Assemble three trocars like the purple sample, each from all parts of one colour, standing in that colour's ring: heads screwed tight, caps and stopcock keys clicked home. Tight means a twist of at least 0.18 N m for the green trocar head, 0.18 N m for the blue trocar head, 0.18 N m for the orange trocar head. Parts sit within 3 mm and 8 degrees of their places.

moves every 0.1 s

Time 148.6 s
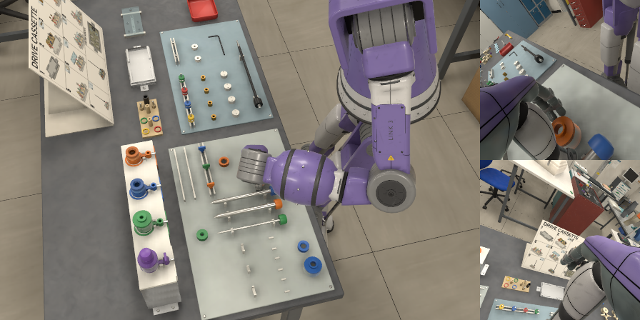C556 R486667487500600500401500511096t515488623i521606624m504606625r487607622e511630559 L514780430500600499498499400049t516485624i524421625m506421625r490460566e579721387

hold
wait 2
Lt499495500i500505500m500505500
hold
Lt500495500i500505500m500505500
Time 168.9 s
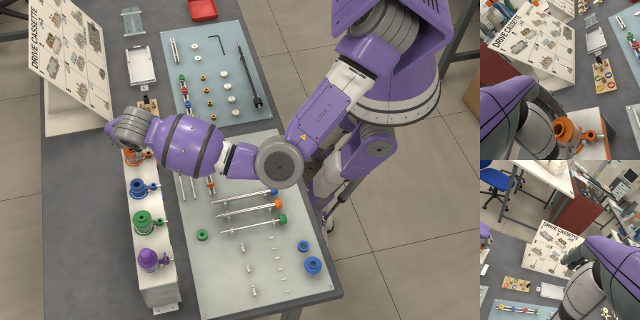C556 R486667487500600500401500511096t515488623i521606624m504606625r487607622e511630559 L437748427500600499554499416033t516478624i523429625m505430625r490457556e521706390

L500500499501556499500
L499500499501553500500
L499500500501545500500
L500500500500529500500
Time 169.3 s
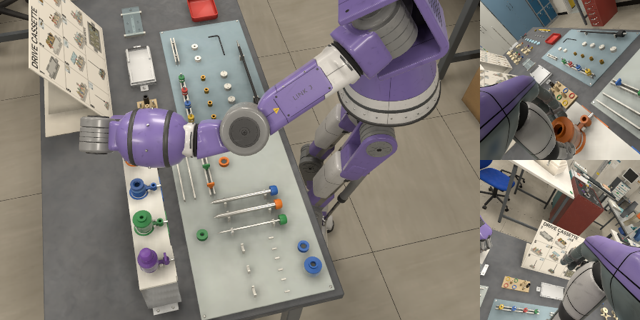C556 R486667487500600500401500511096t515488623i521606624m504606625r487607622e511629559 L437748427500600500494500400033t516478624i523429625m505430625r490457556e504694401

Lt499479494i499511497
hold
hold
Lt500485497i499507499m500507498
Lt500496500i500502500m500502500
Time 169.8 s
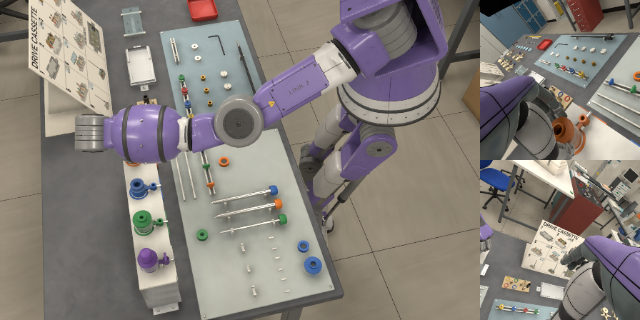C556 R486667487500600500401500511096t515488623i521606624m504606625r487607622e511629559 L437748427500600500484500401035t515479624i524429626m505429625r490457556e501691404

Lt501500500i500499500m500499500
L500500500t500501500i500499500m500499500
Lt500501500i500498500m500498500
Lt500502500i500498500m500498500
Lt500506500i500494500m500493500r500501502
Lr500501505
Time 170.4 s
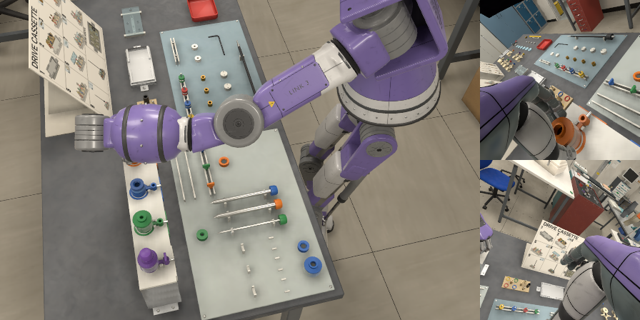C556 R486667487500600500401500511096t515488623i521606624m504606625r487607622e511630559 L437748427500600500484500401042t515482625i524425626m505425626r490458556e501691404

Lt500503500i500496500m501496500r500503506
Lr500502506
L500500500500496500500r500501505
L500500500500480500500
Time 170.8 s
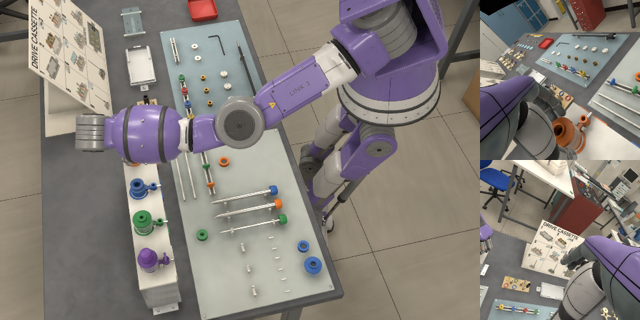C556 R486667487500600500401500511096t515488623i521606624m504606625r487607622e511629559 L437748427500600500489500401049t515485625i524421626m506421626r490460564e502692404

L500500499500463500500
L501500499500451500500r500500501
L501500499500445500500
L500500500501442501500
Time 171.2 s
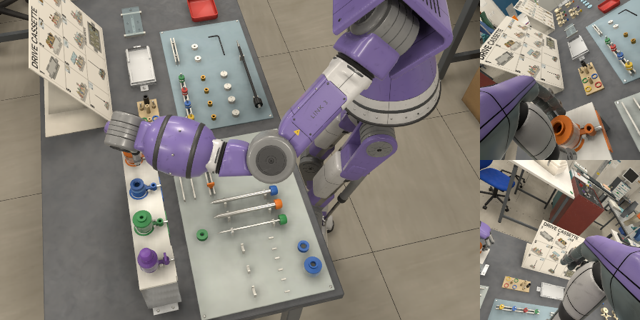C556 R486667487500600500401500511096t515488623i521606624m504606625r487607622e511630559 L437748426501600499545498411049t515485625i524421626m506421626r490460566e517703391

L500500501501441501500
L500499502501442501500e525522502
L499499501500444501500
L499500501500443501500
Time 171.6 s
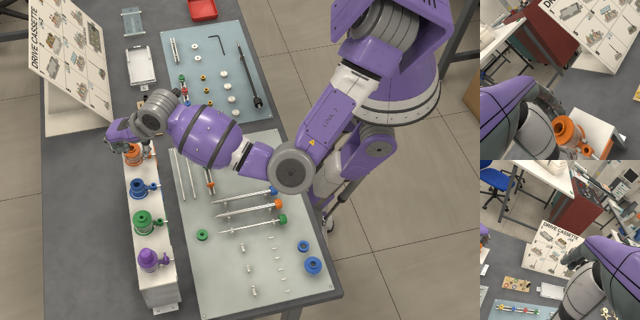C556 R486667487500600500401500511096t515488623i521606624m504606625r487607622e511629559 L437748427501600500598499481049t515485625i524421626m506421626r490460566e527712391

L499501500499441501500
L500500500499441500500
L499499500499442500500
L499500501499442500500
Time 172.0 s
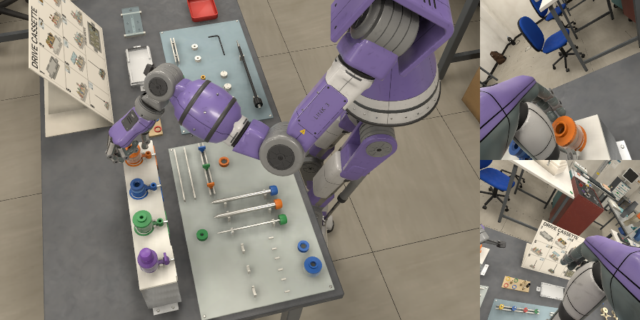C556 R486667487500600500401500511096t515488623i521606624m504606625r487607622e511629559 L437748426500600501581500559049t515485625i524421626m506421626r490460566e525719407

L500501501499442500500
L500500501499442499500
L500500501499443499500
L501499502498459499500
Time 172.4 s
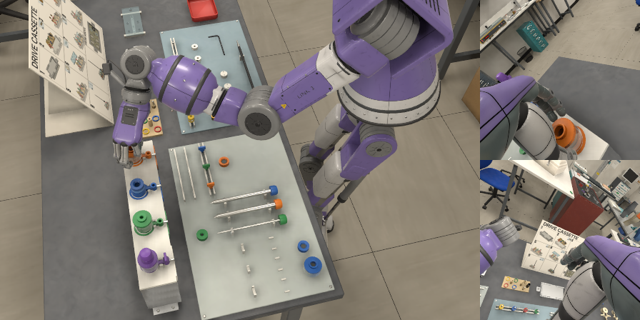C556 R486667487500600500401500511096t515488623i521606624m504606625r487607622e511629559 L437748426499600501522499598049t515485625i524421626m506421626r490460566e514714428

L501500502498481499500
L501500501
hold
Lt500499500i500502500m500502500
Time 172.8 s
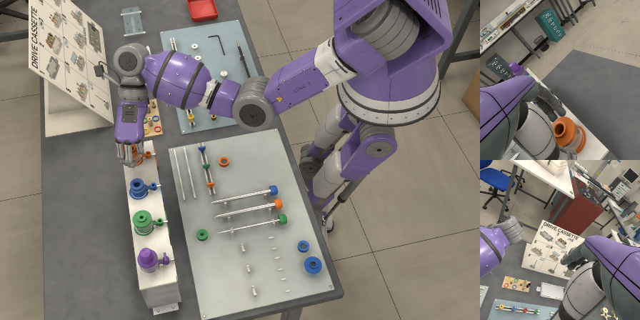C556 R486667487500600500401500511096t515488623i521606624m504606625r487607622e511629559 L437748427500600499505501600049t515485625i524421626m506421626r490460566e511712432

Lt500495500i500505500m500506500
Li500505500
Lt500495500i500506500m500506500
Lt500495500i500506500m500506500
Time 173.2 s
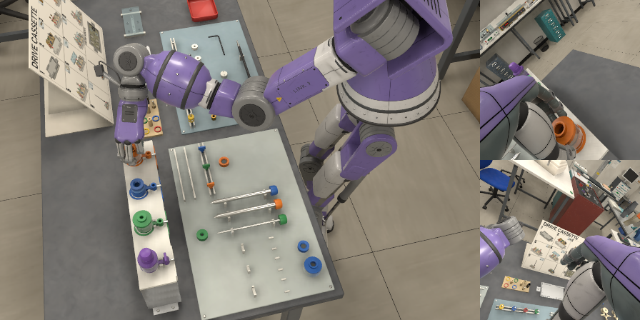C556 R486667487500600500401500511096t515488623i521606624m504606625r487607622e511629559 L437748427500600499506501600038t515481625i524428626m506428626r490460566e511712432

Li500506500m500506500
Lt500498499i500502499m500501499
Lt501490498i499505499m500504498r500499499
Lt501481496i499508498m500508497r500500497
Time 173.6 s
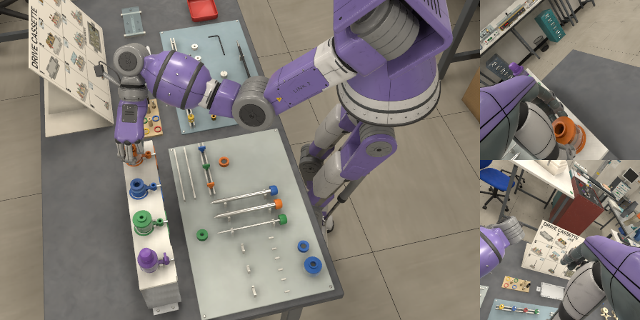C556 R486667487500600500401500511096t515488623i521606624m504606625r487607622e511629559 L437748427500600499506501600035t515479624i524430626m506430625r490460565e511712432

Lt502477494i499511497m499510496
Lr500500497
L500500500501516500500i498512497m500511496r500500497e508509485
L499500499501538500500m500511497
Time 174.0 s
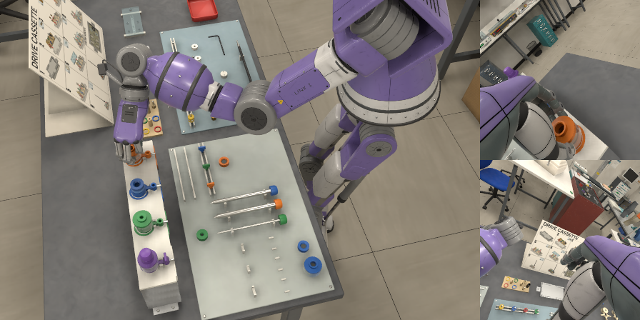C556 R486667487500600500401500511096t515488623i521606624m504606625r487607622e511629559 L437748427500600500520500598033t516478624i524430625m506431625r490460561e512713430

L500500499500553500500r500499497
L500500500500558500500
L500500500500557500500t500478495m500510497r500499497e526507449
L500500500500558500500
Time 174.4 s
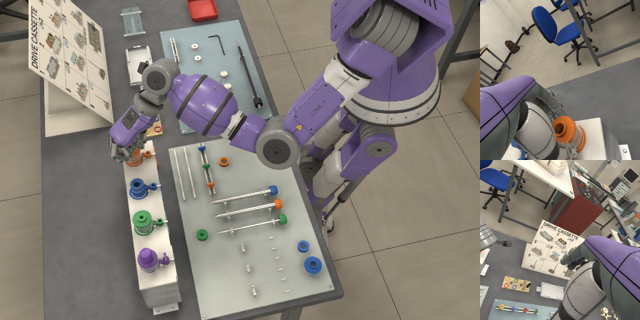C556 R486667487500600500401500511096t515488623i521606624m504606625r487607622e511629559 L437748427500600499584500554033t516478624i523430625m506431625r490459558e523719412

L500500500501558500500
L500500500501559500500r500499499
L500500500501558500500
L500500500501557499500
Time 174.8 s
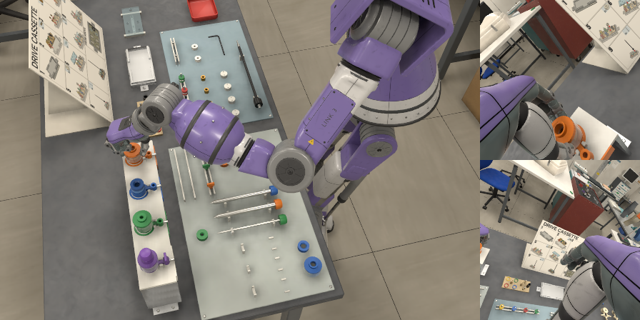C556 R486667487500600500401500511096t515488623i521606624m504606625r487607622e511629559 L437748427500600498597499475033t515478624i523430625m506431625r490458556e528714394

L500500500502558499500
L500500500502558499500
L500500499501557500500
L500500499501558500500
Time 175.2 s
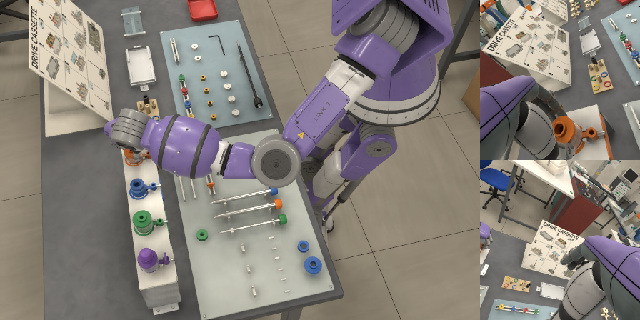C556 R486667487500600500401500511096t515488623i521606624m504606625r487607622e511630559 L437748427500600499548499412033t515478624i523430625m506431625r490458556e519704389

L500500500501554499500
L500500500501549499500
L500499500500542500500
L500499500500526500500
